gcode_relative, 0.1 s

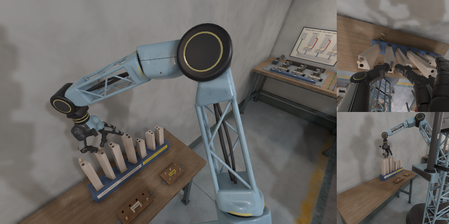R 511 457 333, 5 -5 -100, 71 -70 7, 12, tips 0 -20 175, 30 113 166, 0 16 178, -30 111 168. Base. Camera 25 193 908, 76 -10 -64, -13 -99 0

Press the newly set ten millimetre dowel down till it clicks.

G91 G1 X0.0 Y-0.8 Z3.6 A0.0 B0.0 C0.0 S14.9
M100 (index) 0.0 4.0 -4.0
M100 (middle) 0.0 1.0 -0.2
M100 (ring) 0.0 5.0 -5.0
